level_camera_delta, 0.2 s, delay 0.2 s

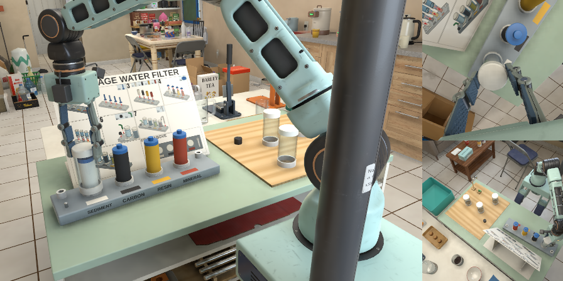R -312 332 741, -1 100 -1, 98 1 -21, 55. Base. Camera 483, -1 39 92, 100 2 0

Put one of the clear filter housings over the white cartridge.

R500501500500602500491 B500500500
